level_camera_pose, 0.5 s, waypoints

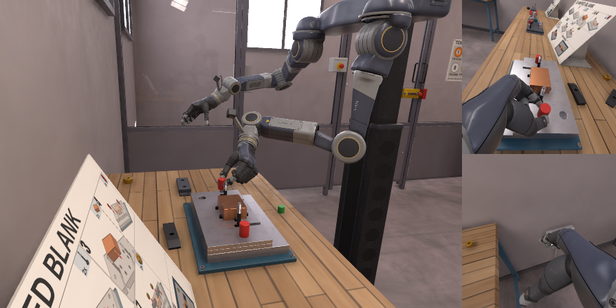R -150 226 1301, -22 79 -58, -93 1 36, 96, tips 15 -12 123, 21 106 124, 4 106 125, -13 107 122, -28 104 102. L -9 305 802, -63 69 -36, -49 0 87, 8, tips 15 -30 124, 15 -60 126, 7 -45 63, -11 -43 56, -22 -42 51. Base. Camera 1212, 1 27 96, 100 -3 0
R463556575478579442407501536096t500500500i500500500m500500500r500500500l500500500 L498576450437569464451500587008t500500500i500500500m500500500r500500500l500500500 B500500500

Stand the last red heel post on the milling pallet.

L498579451437569464451500587000t501480493i503521492
